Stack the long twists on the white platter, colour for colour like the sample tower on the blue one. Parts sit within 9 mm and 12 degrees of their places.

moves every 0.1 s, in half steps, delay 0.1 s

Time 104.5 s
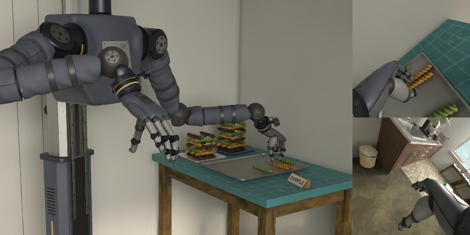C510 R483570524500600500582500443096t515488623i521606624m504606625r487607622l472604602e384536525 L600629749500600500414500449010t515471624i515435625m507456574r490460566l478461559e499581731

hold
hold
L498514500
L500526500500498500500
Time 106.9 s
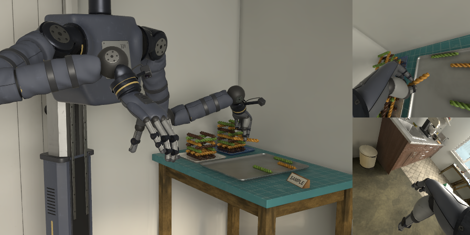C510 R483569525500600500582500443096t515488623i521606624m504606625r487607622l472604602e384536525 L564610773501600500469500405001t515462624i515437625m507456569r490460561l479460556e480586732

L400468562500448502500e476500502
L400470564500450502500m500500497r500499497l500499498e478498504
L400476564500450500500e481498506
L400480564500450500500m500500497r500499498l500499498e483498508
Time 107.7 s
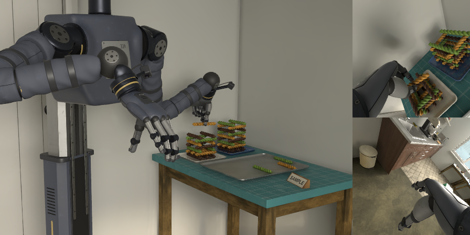C510 R483569525500600500582500443096t515488623i521606624m504606625r487607622l472604602e384536525 L523601799501600500542500409001t515462624i515437625m507455563r490458557l478458551e473585734

L475510515500478502500r499499499
L492504505
hold
L500500500
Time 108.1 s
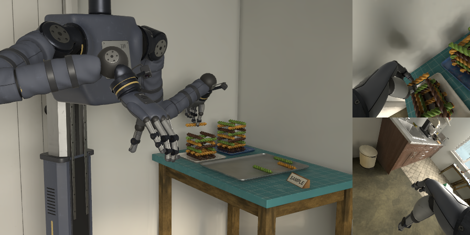C510 R483570525500600500582500443096t515488623i521606624m504606625r487607622l472604602e384536525 L519602802500600500553500416001t515462624i515437625m507455563r490457556l478458551e473585734

L500504500
L502518500
L502532500
L500530500
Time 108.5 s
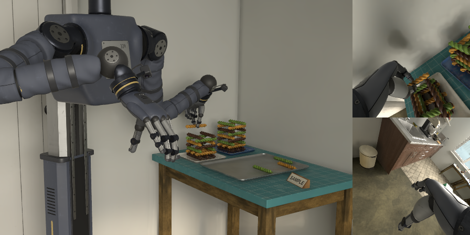C510 R483570525500600500582500443096t515488623i521606624m504606625r487607622l472604602e384536525 L519606802500600500553500415001t515462624i515437625m507455563r490457556l478458551e473586733

L500520500t500493497i501507498
L500512500t500497499i500502499
L500506500t500501500i500499500
Lt500502500i500498500
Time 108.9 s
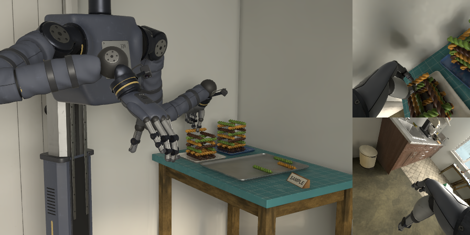C510 R483570525500600500582500443096t515488623i521606624m504606625r487607622l472604602e384536525 L519609802500600500553500415003t515463624i515436625m507455563r490457556l478458551e473586732

L500498500t500503500i500498500
L500482500
L504464498500502500500i500499500
L523456488500512500500t500505500i500501500m500501505r500500503l501502503
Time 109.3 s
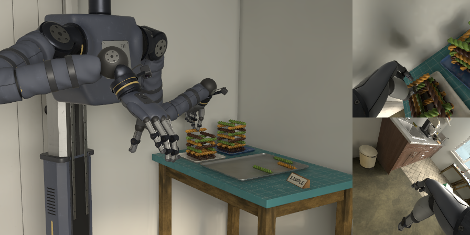C510 R483569525500600500582500443096t515488623i521606624m504606625r487607622l472604602e384536525 L519605802500600500553500415006t515466624i515434625m507455563r490457556l478458551e473586733

L546458475500526500500m500501506r500501504l500501503
L574474458498536500500m500501504r500502507l501502505e515494509
L593492448498542500500m499502504r500501504l500501503e521496504
L601506446500544500500t501501501i500500501m499501504r500499503l500500503e524500498
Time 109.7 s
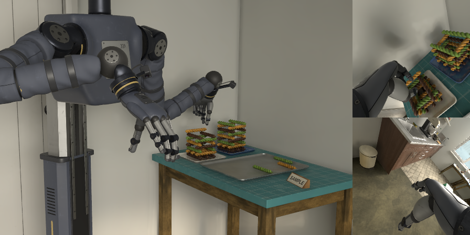C510 R483569525500600500582500443096t515488623i521606624m504606625r487607622l472604602e384536525 L534600794500600500531500405009t515470624i515435625m507457569r490459562l478460556e477585734

L601512446500544500500m500501504r500500502l500500502e526502495
L599518446500544498500r500500502e528500495
L599522444500544498500m500499502l501500501e528500495
L599524446500544498500r500500502l501500501e532498497
